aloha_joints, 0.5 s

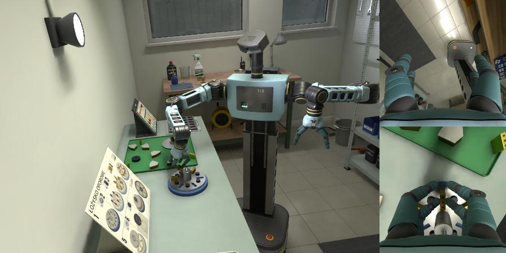R joints 77 45 -83 84 -103 106 73, 487 -298 76, -21 -26 -94, -82 57 3, 15, tips 19 -16 131, 19 15 131, -19 11 129, -19 -12 129. L joints 139 86 -124 135 -77 99 -41, 331 301 208, 0 0 -100, 0 -100 0, 112, tips 19 66 131, 19 -66 131, -19 -66 131, -19 66 131. Torso joints 727. Base. Camera 1500 289 783, -82 -41 -40, -41 91 -8
[2.430, 1.501, -2.162, 2.355, -1.344, 1.720, -0.717, 1.00, 0.019, 0.066, 0.131, 0.019, -0.066, 0.131, -0.019, -0.066, 0.131, -0.019, 0.066, 0.131, 1.338, 0.783, -1.454, 1.469, -1.804, 1.843, 1.272, 0.13, 0.019, -0.016, 0.131, 0.019, 0.015, 0.131, -0.019, 0.011, 0.129, -0.019, -0.012, 0.129, 0.727, 0.000, 0.000, 0.000]

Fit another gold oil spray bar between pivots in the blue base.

[2.430, 1.501, -2.162, 2.354, -1.344, 1.720, -0.718, 1.00, 0.019, 0.066, 0.131, 0.019, -0.066, 0.131, -0.019, -0.066, 0.131, -0.019, 0.066, 0.131, 1.331, 0.770, -1.464, 1.452, -1.815, 1.840, 1.266, 0.13, 0.019, -0.016, 0.131, 0.019, 0.015, 0.131, -0.019, -0.001, 0.124, -0.019, 0.001, 0.124, 0.727, 0.000, 0.000, 0.000]
